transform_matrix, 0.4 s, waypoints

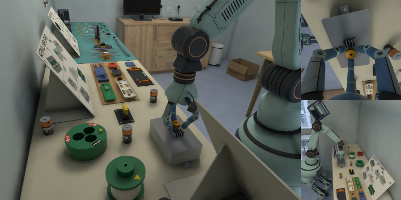R 327 127 910, 1 0 -100, 96 -28 1, 34, tips 0 -25 146, 21 13 147, -21 13 146. Base. Camera 401 634 1287, 2 -86 -51, -100 -6 6
matrix: 0.285 0.959 0.007 0.327 0.959 -0.285 0.000 0.127 0.002 0.006 -1.000 0.910; gripper: 0.034; thumb: 0.000 -0.025 0.146; index: 0.021 0.013 0.147; middle: -0.021 0.013 0.146
base: 0.000 0.000 0.000

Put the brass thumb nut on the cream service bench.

matrix: 0.938 0.347 0.005 0.328 0.347 -0.938 0.002 0.127 0.005 0.000 -1.000 0.910
